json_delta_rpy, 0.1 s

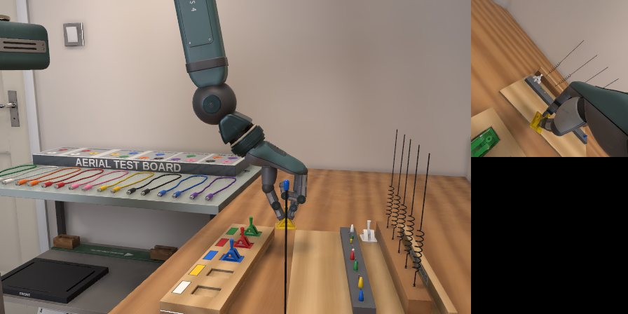R 246 -517 84, 0 -6 -100, 33 -94 6, 0, tips 15 37 124, 16 54 126, 7 44 67. Base. Camera -522 -756 342, 90 40 -19, 40 -92 -1

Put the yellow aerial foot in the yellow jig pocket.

{"arm": {"position": {"x": -20.5, "y": 7.8, "z": 0.9}, "rotation": {"roll": -0.1, "pitch": 0.0, "yaw": -1.7}}}
